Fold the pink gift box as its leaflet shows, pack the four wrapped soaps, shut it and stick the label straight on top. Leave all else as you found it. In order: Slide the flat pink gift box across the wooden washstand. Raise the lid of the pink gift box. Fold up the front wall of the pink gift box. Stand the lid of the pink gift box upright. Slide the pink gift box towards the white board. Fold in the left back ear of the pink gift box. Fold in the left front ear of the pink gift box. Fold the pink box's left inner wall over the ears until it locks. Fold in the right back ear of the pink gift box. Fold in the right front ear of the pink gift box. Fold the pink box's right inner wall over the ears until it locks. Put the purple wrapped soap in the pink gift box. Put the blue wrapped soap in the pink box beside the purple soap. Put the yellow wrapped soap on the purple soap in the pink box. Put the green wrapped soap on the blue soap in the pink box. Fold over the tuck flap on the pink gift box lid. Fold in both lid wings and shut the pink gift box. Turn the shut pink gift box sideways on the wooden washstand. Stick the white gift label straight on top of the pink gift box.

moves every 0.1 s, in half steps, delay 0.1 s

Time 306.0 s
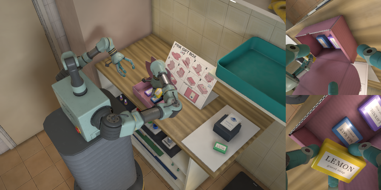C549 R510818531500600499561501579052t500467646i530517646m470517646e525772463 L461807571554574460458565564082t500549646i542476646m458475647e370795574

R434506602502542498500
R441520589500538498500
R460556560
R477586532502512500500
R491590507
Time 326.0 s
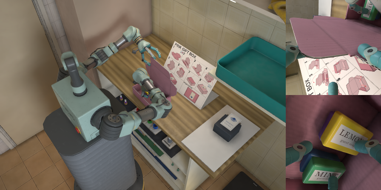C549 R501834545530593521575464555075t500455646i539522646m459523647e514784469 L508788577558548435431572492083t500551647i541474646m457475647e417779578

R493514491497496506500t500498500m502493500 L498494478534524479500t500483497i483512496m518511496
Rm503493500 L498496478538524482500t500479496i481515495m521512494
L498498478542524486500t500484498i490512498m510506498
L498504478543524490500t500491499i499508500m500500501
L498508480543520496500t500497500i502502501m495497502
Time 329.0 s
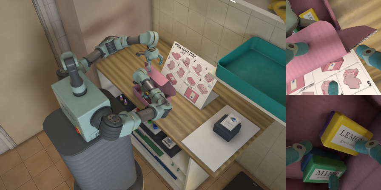C549 R501834545530593521575464555074t500455646i539523647m462523646e514783469 L505791569501599513439491579083t500548647i547475647m459476647e437752574

L520516500501532512500t500501500i501496500m499500500e528504477
L516524502486528503500i497498500e511522489
Rm497495501 L508528503476514496500t500495500i493502500m504502500
Rt500499501 L502532504473500493500t500495500i489504500m504502500
L498526504478494494500i488505500m504502500
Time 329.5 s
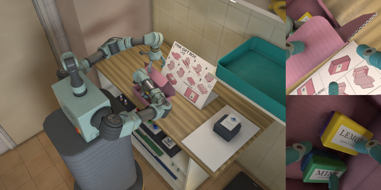C549 R501834545530593521575464555074t500455646i539523647m462523646e514783469 L508794569498600507455493589085t500547647i550473646m458476647e442752570

Ri500497500m496495501 L498518502486494497500t500497499i495501500m504502499
Lt500496499i495502500m507504499
hold
Rt500500499m496495501
Ri501497500 Lt500502501i494503501m496498501
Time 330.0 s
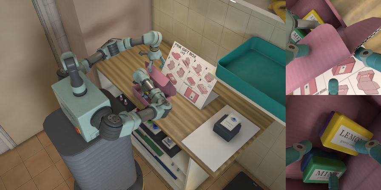C549 R501834545529593521575464555075t500454647i539523646m461523646e514783469 L508796569500600499453501588071t500542646i543475646m466480646e440755571

Rt500500499 L500506500502494502500t500498500i496502500m502501500
L502514502503488506500t500495500i492504500m507504499
L504518504507480511500t500494499
R494514495 L505520507515472513500
L505516509521466514500
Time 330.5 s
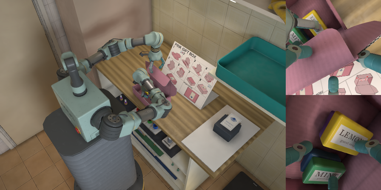C549 R501834545530593521576464555076t500455646i539522646m459523646e514783469 L509798569496600500447497585061t500538646i539478646m471484645e442754570

Ri500498501 L505512507521466510500
Rm500494501 L501506506512480503500m499500500
L498502502497502494500t500502501m497498501
Rt500498500 L494498499485518489500t500508501i501498501m489494501
Ri501498501 L492496499479522484500t500509501i502497501m488493501
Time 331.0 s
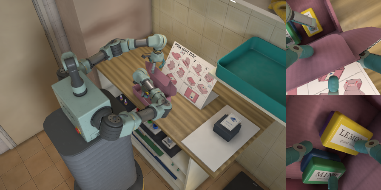C549 R501834545530593521576464554076t500455646i539522646m459523647e514783469 L509799571491599507437489577061t500538646i539479646m471483646e445752567

Rm501494501 L492494499479520484500t500509501
L494492499480518482500
R494506495500500502500 L494492499480516482500t500507500i505496500m494496500
R493490493502502498500m502494501 L494492499478512480500t500505500i505495500
R489468491507502493500 L494490501478510480500
